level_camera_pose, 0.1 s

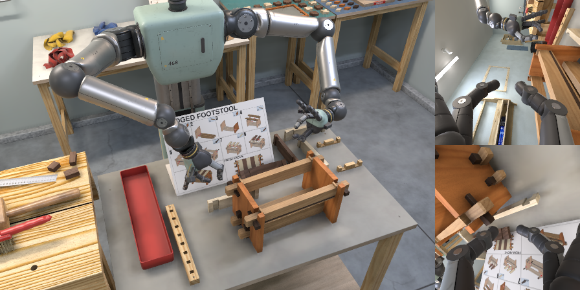R -45 965 956, 44 89 10, -89 42 15, 27, tips 0 -23 145, 23 103 129, 0 21 147, -23 103 129. L 253 876 1092, -76 -12 -64, -7 99 -9, 23, tips 0 21 145, 23 -102 129, 0 -20 147, -23 -103 129. Base. Camera 1995, -2 65 76, 100 3 0
R489741489544589510411542515027t500500500i500500500m500500500r500500500 L563719523424488436493599491023t500500500i500500500m500500500r500500500 B500500500

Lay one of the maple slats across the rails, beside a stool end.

R485746489543589515416533543027m500501500 Lr500499500
